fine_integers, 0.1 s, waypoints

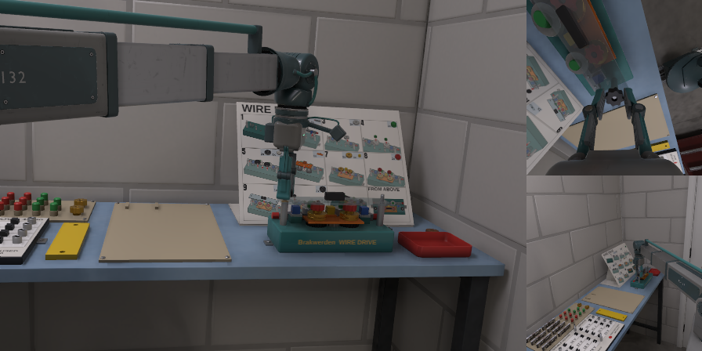R 586 -561 111, 0 0 -100, -91 40 0, 31. Base. Camera -416 -306 331, 96 -20 -19, -19 -98 6
58631,-56088,11055,-17133,26319,35,3136,0,0,0

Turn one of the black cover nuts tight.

58617,-56055,11098,-17961,25762,30,3138,-10,4,-1
